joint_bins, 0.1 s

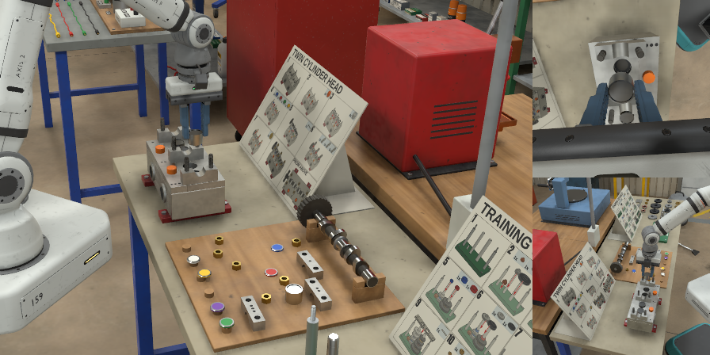R joints -69 14 114 0 52 112, 221 420 190, 1 0 -100, -68 -73 0, 31. Torso joints 491. Base. Camera 1042 -884 871, -40 80 -46, 89 46 2

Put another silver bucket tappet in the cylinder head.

125 133 129 128 122 131 0 128 128 128 128
